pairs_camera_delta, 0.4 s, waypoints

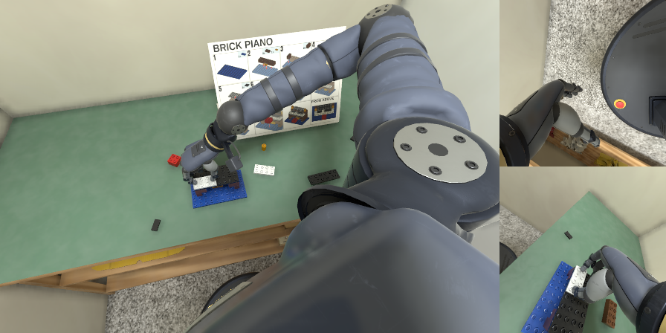R -130 36 641, 2 56 83, -98 19 -11, 22, tips 15 20 125, 15 69 125, 6 45 63, -10 43 56, -22 42 51. L -184 745 685, 65 67 36, 69 -31 -65, 96, tips 15 12 123, 21 -106 124, 4 -106 125, -13 -107 122, -28 -104 102. Base. Head -43 58. Camera 1436, 0 -53 -85

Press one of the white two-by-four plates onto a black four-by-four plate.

R: position x=+2 y=+7 z=+12 rotation rx=+0.0 ry=+0.8 rz=-0.5 grip=-15 thumb thumb_x=+1 thumb_y=+16 thumb_z=-3 index index_x=+2 index_y=-12 index_z=-3 middle middle_x=+0 middle_y=+0 middle_z=+0 ring ring_x=+0 ring_y=+0 ring_z=+0 little little_x=+0 little_y=+0 little_z=+0 | L: position x=+0 y=+0 z=+0 rotation rx=-0.1 ry=+0.0 rz=+0.0 | base forward=+0 left=+0 turn_left=+0.0
